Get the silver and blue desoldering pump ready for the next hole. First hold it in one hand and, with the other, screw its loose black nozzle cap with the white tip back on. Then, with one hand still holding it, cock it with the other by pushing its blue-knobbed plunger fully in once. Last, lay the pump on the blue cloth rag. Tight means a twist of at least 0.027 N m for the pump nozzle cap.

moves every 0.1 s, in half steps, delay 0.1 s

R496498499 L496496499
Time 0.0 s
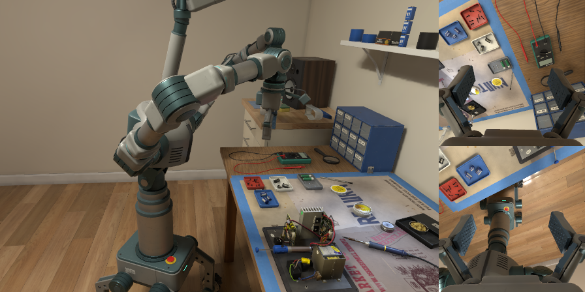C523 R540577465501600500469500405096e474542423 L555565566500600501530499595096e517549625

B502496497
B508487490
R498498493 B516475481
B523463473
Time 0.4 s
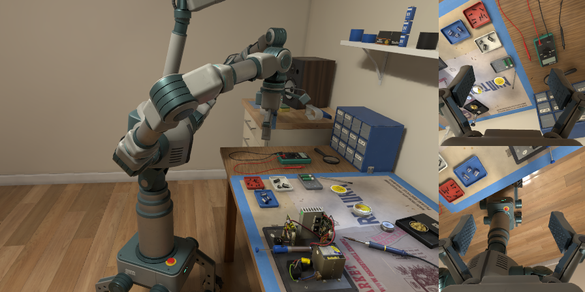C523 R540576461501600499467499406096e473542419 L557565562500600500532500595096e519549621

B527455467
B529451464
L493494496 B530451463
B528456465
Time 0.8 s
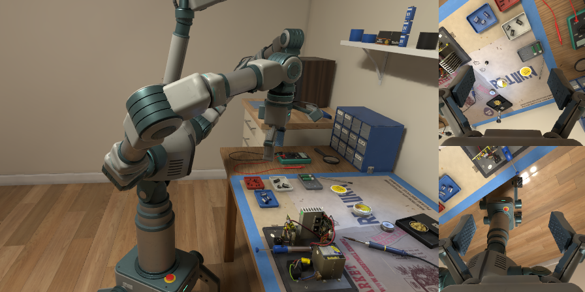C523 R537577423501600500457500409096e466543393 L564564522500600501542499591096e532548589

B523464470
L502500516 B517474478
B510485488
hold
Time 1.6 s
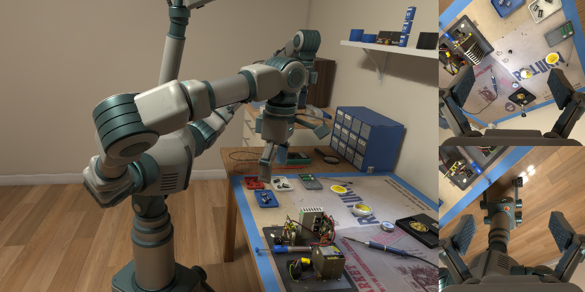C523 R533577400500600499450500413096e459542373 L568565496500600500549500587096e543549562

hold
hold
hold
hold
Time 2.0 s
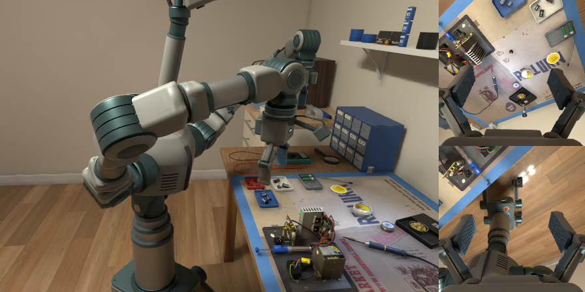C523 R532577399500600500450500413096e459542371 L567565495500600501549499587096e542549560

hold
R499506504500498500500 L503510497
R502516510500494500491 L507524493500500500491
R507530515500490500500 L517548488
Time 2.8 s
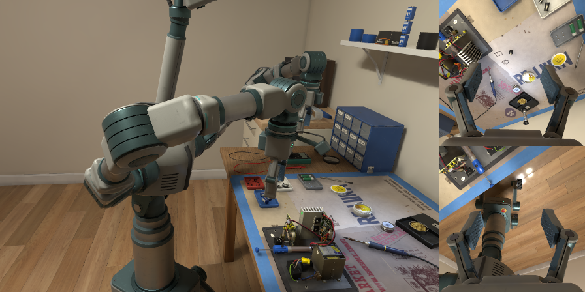C523 R536590405500600500462500407077e463546371 L574583491500600501549499587078e547555561

R516564535501478499489e535522504 L532586481499500499492
R518566536500478500500e537522508 L532586481
R516566535500478500490e540526508 L532586481500500500492
R516566535501478499500e541530506 L532584481
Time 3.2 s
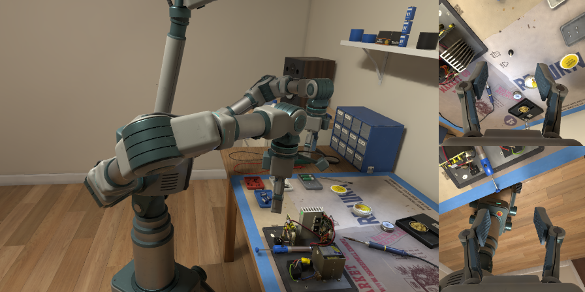C523 R541605413500600499479499402058e470550372 L582603487500600501549500587063e552561560

R518566534501480499490e541530509 L532584481499500499493
R518566534501480499500e543530513 L532584481
R516566532501478499492 L532584481499500499493
R515560531501480499500 L531582482
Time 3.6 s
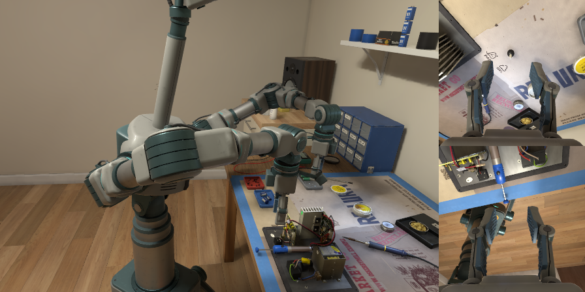C523 R545621421500600500495500400041e479556374 L590622483499600501549500587049e557568557

R512548525501484499500 L527572484
R507532518500490500500 L518550487e515516476
R503518511500494500500 L511530491
R499506504501496499500 L504510496
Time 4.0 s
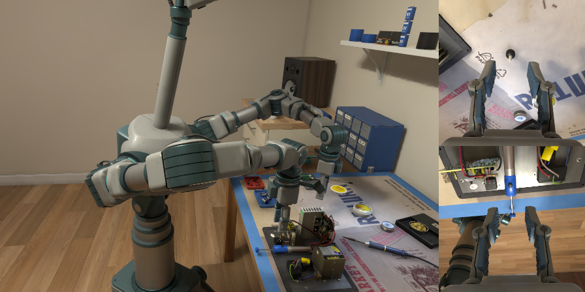C523 R548631426499600500506500400036e486562376 L596637479499600500549500587044e561573552

R497500500501498499497 L499500499499500499497
L496496499499500499497
L497496500499500499497
hold
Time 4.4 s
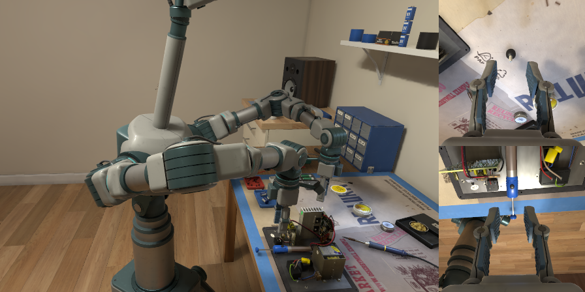C523 R548632426500600500507500400033e486563376 L597638479500600499549501587041e562574552

hold
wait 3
R496494499 L494492497
R494494497
hold
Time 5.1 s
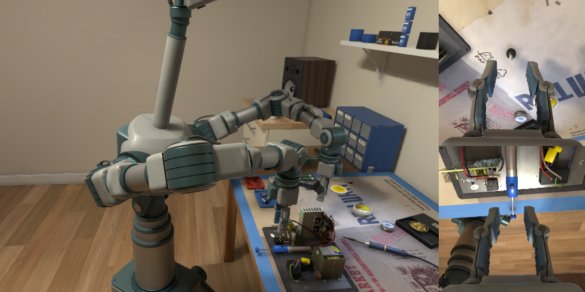C523 R548631426500600500507500400033e486563376 L596638479500600499549501587041e562574552

hold
hold
R503510500 L501504496
R508526500499500499497 L506514494503500500497
R514544497 L507530493
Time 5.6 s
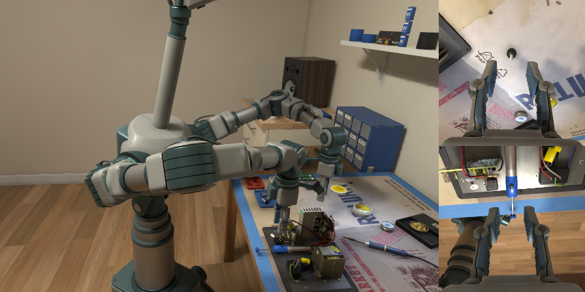C523 R548632426500600500507500400033e487563376 L596638479500600499549501587041e562574551

R517556497e523528508 L506542494
R510560498 L503546497
R503556500 L497544500
R499548499 L496536501
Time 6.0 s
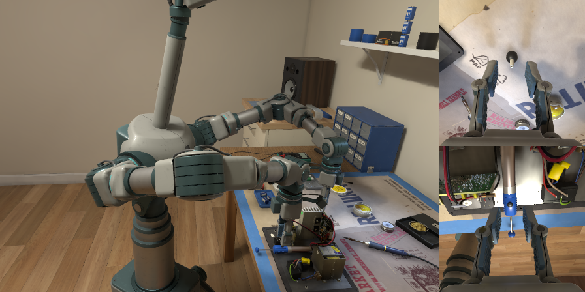C523 R552645426500600500507500400030e491569377 L598648477500600501549500587038e564578549

R497538500 L497526500
R497524500 L497516500
R497512500 L497506500
L497500500
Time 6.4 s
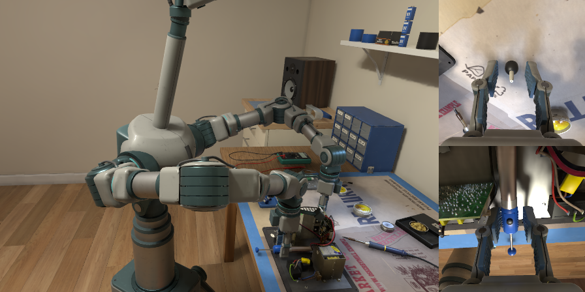C523 R552654426500600500507500400030e493573377 L598655478500600501549500587038e565581548

hold
R497496500500502500470 L497496500500500500462
hold
hold
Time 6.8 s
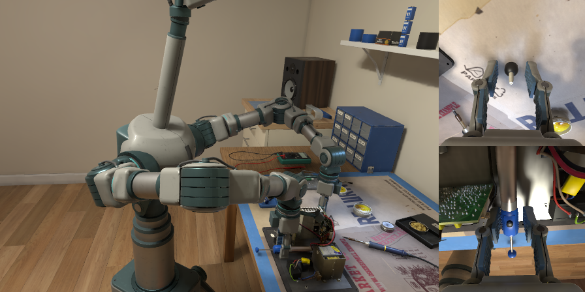C523 R552655426500600500506500400030e493574377 L598655478500600501549500587038e565581548

hold
hold
hold
hold
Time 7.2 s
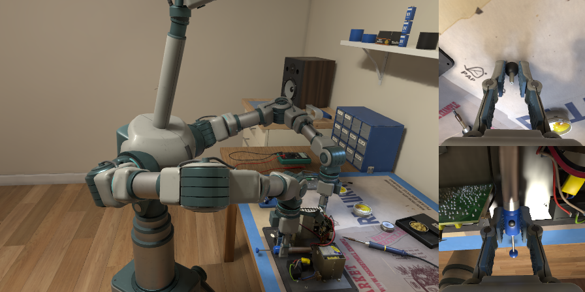C523 R552655426500600500506500400020e493574377 L598655478500600501549500587018e565581548

hold
R499490499 L496484499e500492492
R499480499 L496468499
R496466499 L496444499500498500500
R496452499e492478503 L493426496499494501500
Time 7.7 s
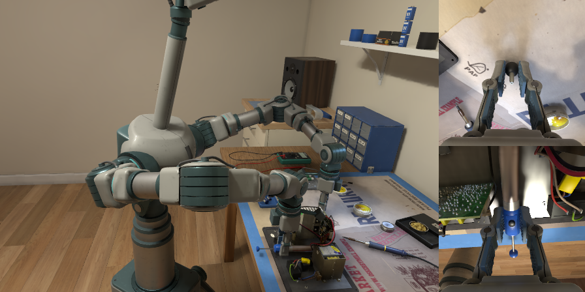C523 R552652426500600500506500400020e493573377 L598651478500600501549500587018e564579548

R497442500 L481416485497482509500
R497434500 L468414475495468517500
R496434499500498500500 L458416465492454523500e494470480
R494434497501498499500 L450416457492444528500
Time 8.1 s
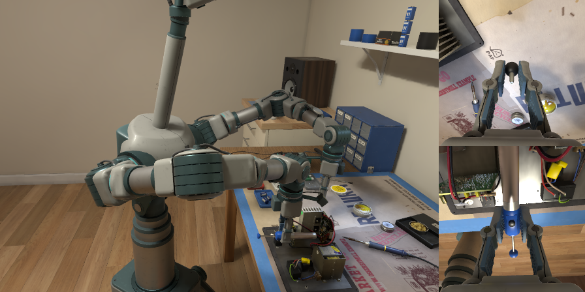C523 R552639426500600500506500400020e490567377 L593633474492600496532507595018e563573549

R486440497504496493500 L445414456495442531500
R477444498507492487500e464476477 L443414456498442534500
R466450495508486483500 L445416456501442537500
R459454494511484480500 L445414456502442538500
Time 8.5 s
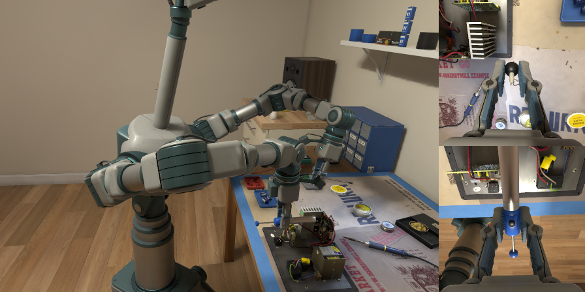C523 R549627425507600503512502401020e484561374 L582615464473595485485511598018e561567545

R457456495512482476500 L444416454505444538500e500490477
R456456494511482474500 L444414454508446541500e502494474
R456456494511482474500 L445416456511448544500e507502473
R456456494511482474500 L445416456512450545500e512514473
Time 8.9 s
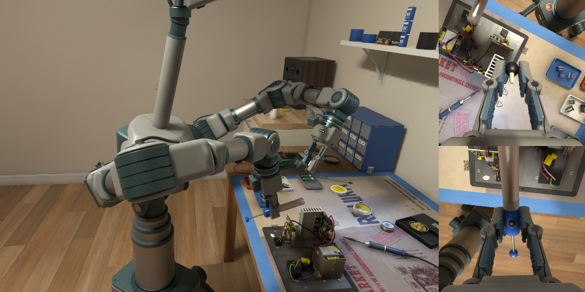C523 R539617424525596513526507404020e469559363 L570596455454585474445496583018e560563541

R455456495509482476500 L445416456516452546500e514518469
R457458495508484474500 L447418457516454546500e515520467
R456456494507484473500 L447428457516460544500e514520469
R456456494507484473500 L447446460516468538500e509514473
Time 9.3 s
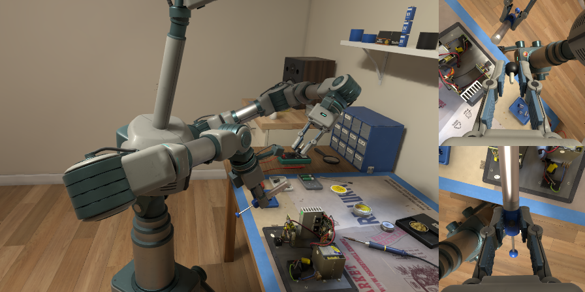C523 R530608423542588524540506408020e453561354 L558578445439571465426464557018e561565536

R460460495505486474500 L450476466509478525500e507510484
R466468498504488479500 L457504472504490513500e503508494
R477476498503492486500 L470514482502496507500
R487484499503494491500 L481514490
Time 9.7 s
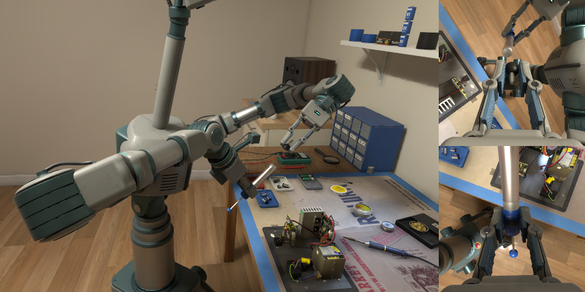C523 R522601422554578531549501413020e438566348 L548575438433563461426449543018e562566533

R493492502 L491508497
R497496503
hold
hold
hold
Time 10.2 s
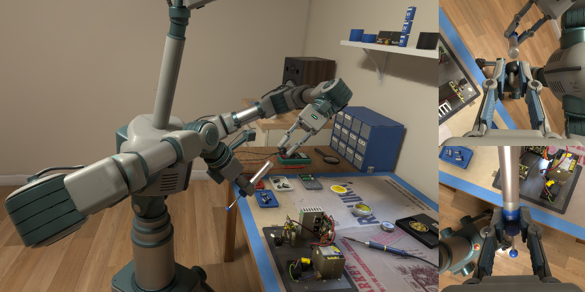C523 R521600421555576533551500414020e435567347 L547577437433563461426448543018e563567533

hold
hold
R499498504 L499498504
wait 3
L490504496
L481510493501500499500
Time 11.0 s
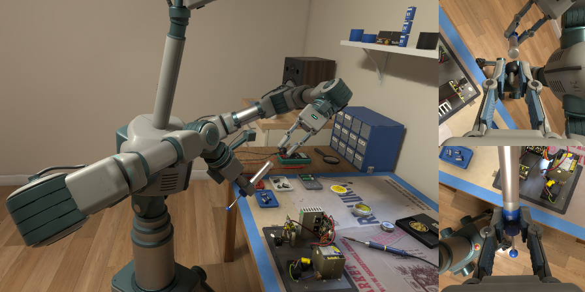C523 R521600422555576533551500414020e436567347 L547577437433563461426448543018e563567533

L476514491
L473514488500502497500
L474514489
L480512492
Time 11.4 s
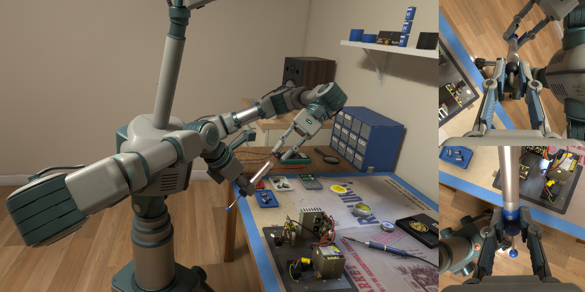C523 R521600422555576533551500414020e436567347 L542580435433564462426449543018e563567532

L487508496
L491504497
hold
hold
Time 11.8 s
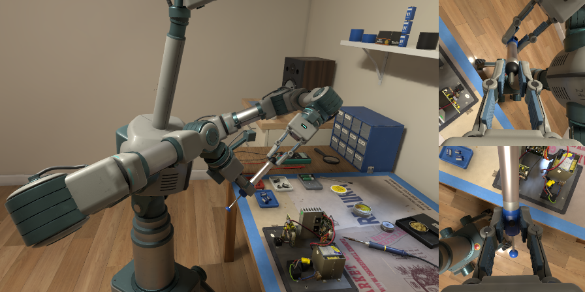C523 R521600422555576533551500414020e436567347 L540583433433564461426449544018e563568531

L497498500499502499500
L496498501487514490500
L496498501469530481500
L496498501451548470500
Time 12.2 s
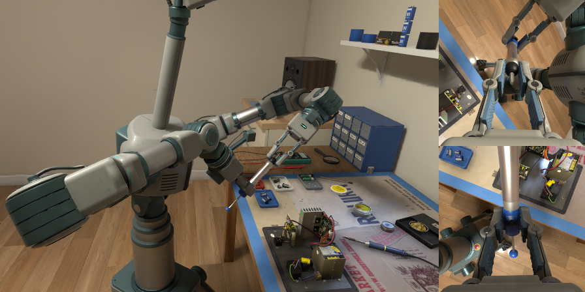C523 R521600422555576533551500414020e435567347 L539583433434564462427453549018e564568531

L499500501440558464500
L497500500436562463500
R500496503 L497498500433564460500
L496498501433564460500
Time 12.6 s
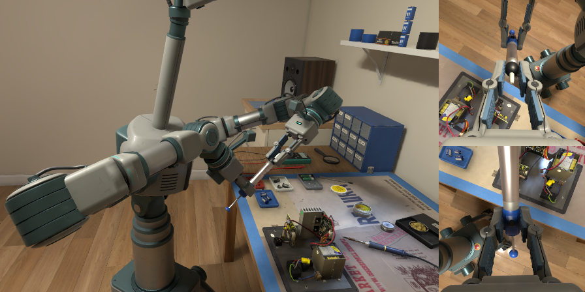C523 R521600421555577533551501414020e435567347 L539583433434564462449499586018e566575529

L496498501434564462500
L497498500434564462500
L497500500433564460500
L494500500433564460500
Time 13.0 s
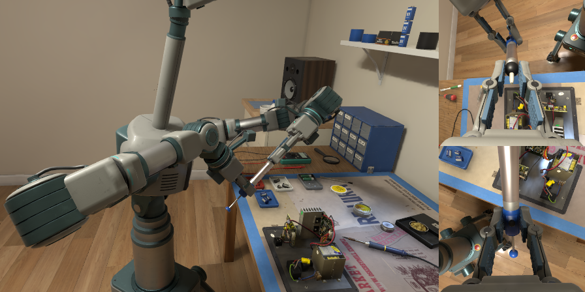C523 R521600421556576533550501414020e435567347 L539583433434564462501552585018e569583526

L496498501434564462500
L497498500434564462500
L497498500433564460500
L496498501433564460500
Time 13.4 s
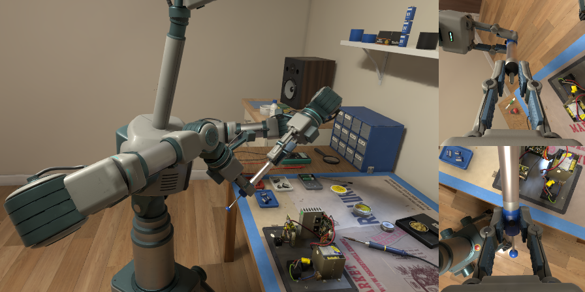C523 R521600421556576533550501414020e435567347 L539583433433564462552577538018e570591522

L494498500434564462500
L494498500433564460500
L497498500433564460500
L497498500436564460500
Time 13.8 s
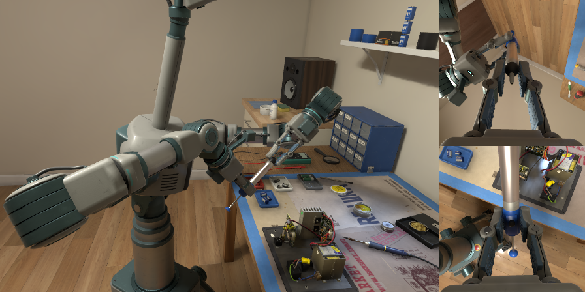C523 R521600421556576533551500414020e435567347 L539583433433564462575559468018e570598517

L497498500433564460500
L496498501433564460500
L496498501434564462500
L496496501434564462500
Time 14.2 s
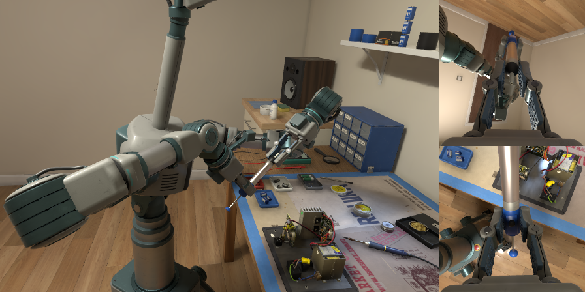C523 R521600422556576533551500414020e435567347 L540583433434564462555508417018e570604511

L496498501434564462500
L496498501433564460500
L496498501433564460500
L496498501433564460500
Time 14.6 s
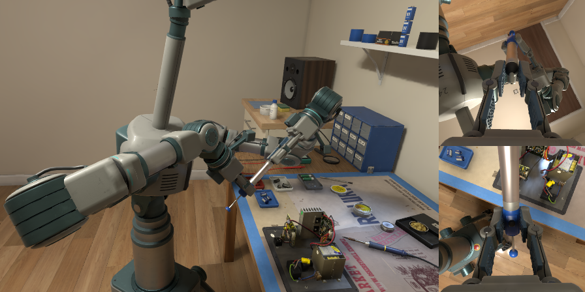C523 R521600422556576533551500414020e435567347 L540583433434564462505453412018e568610505

L496498501433564460500
L497498503434564462500
L499498501443556467500
L497498500456542474500
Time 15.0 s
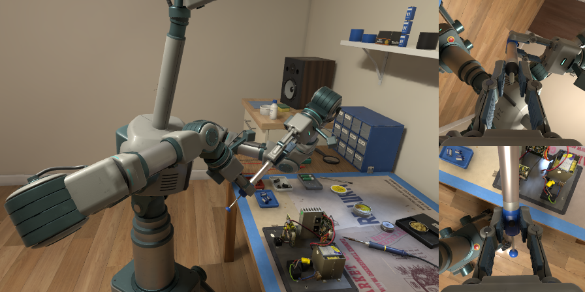C523 R521600422555576533551500414020e436567347 L540583433434564462448424462018e566614498

L496498501473526485500
hold
L497498503499502499500
hold
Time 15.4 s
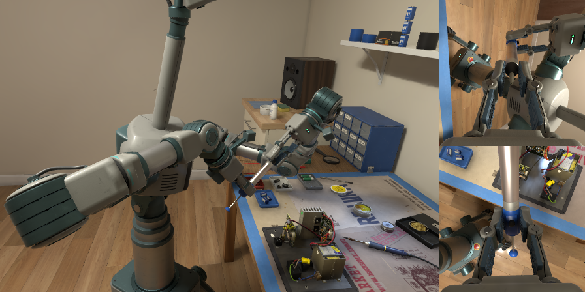C523 R521600422555576533551500414020e436567347 L539583433433564462436425484018e565615497

L497498503500500500510
L497498503500500500509
hold
hold
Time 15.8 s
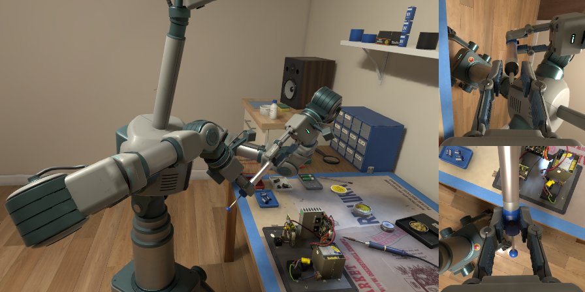C523 R521600422555576533551500414020e436567347 L539583433434564462436425484027e565615496

hold
L497496503514486508500e509488522
L497496503534466522500e519472546
L501496504551450530500
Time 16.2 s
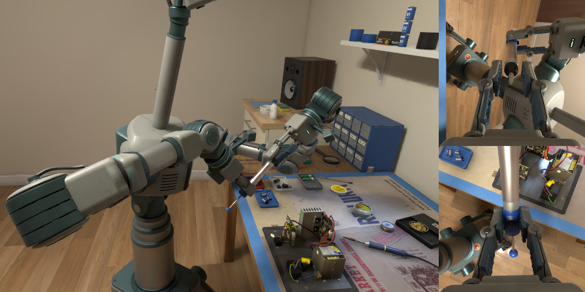C523 R521600421555576533551500414020e436567347 L539583433434565462441424473027e566614498

L501498504563438539500
L500496503569432541500e509476531
L499496504569432541500
L499496504569434541500
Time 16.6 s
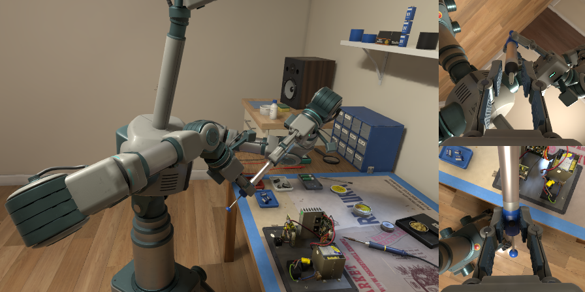C523 R521600422555576533551500414020e436567347 L539583433434564462495445416027e569607508

L499498501570434543500
L500496500569432541500
L500496503570432540500e505470527
L499496504570434540500
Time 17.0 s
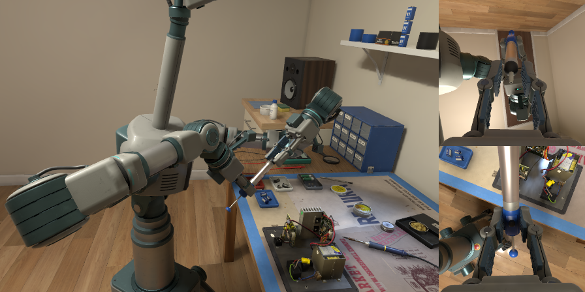C523 R521600422555576533551500414020e436567347 L539583433434564462545494411027e570603512

L499496504569434541500
L500496503570432543500
L499498501570432543500
L497496503569434541500e499470518
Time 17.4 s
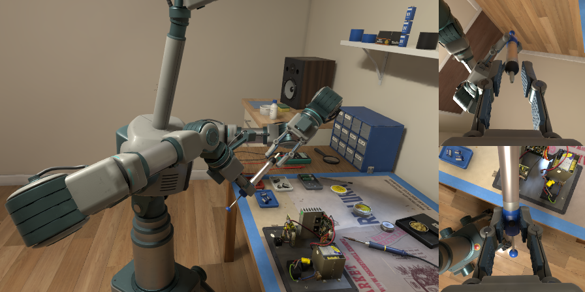C523 R521600422555576533551500414020e436567347 L539583433433564462575557466027e570595519

L499496504569434541500
L500496503570432540500
L499498501570432540500e496470516
L499498501561440537500
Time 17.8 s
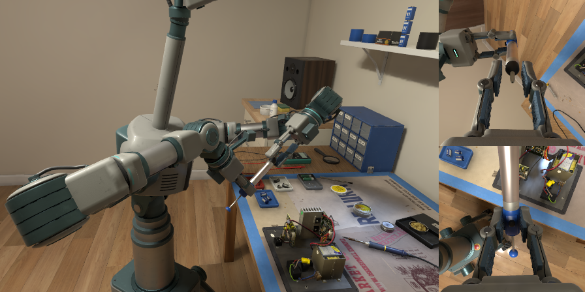C523 R521600422555576533551500414020e436567347 L539583433434564462557576530027e570590522

L499496504549452530500
L499496504530472518500
L499498501511490505500
L499498501501498501500
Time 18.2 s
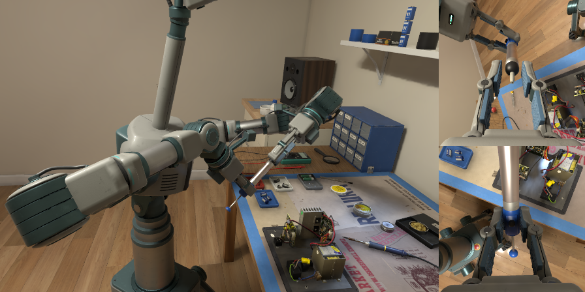C523 R521600422555576533551500414020e436567347 L539583433433564462529569566027e569585525

L499496501500500500489
hold
hold
hold
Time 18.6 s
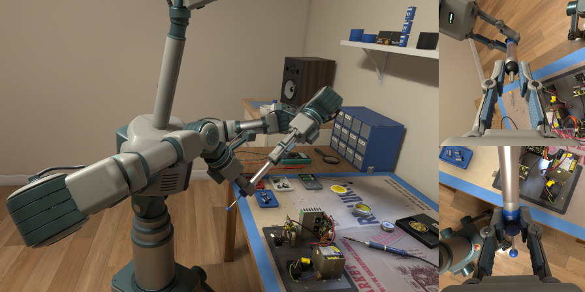C523 R521600422555576533551500414020e436567347 L539583433433564462529569567019e569585525

hold
L499498501486512492497
L499498501467530482500e503514491
L499498501450546471500
L497498503437560461500
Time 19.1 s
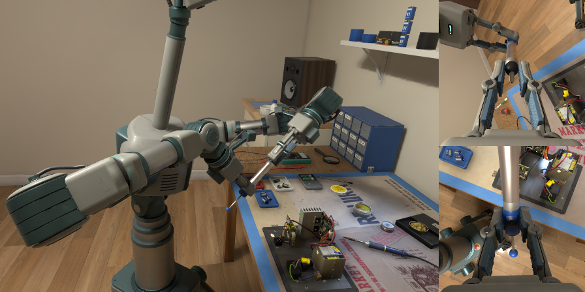C523 R521600422555577533551500414020e436567347 L540583433433564462544575549019e569587524

L496498501430568457500
L497498500429568459500e502532480
L499498501429568459500
L497496503427570457500
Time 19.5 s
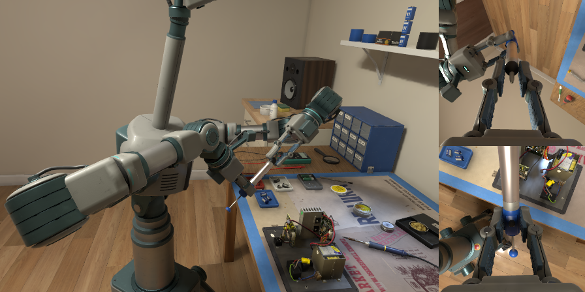C523 R521600422555576533551500414020e436567347 L540583433434564462574563478019e570593521

L499498501430568457500
L497498500430568457500
L497498500429568459500e498528473
L497496503429570459500
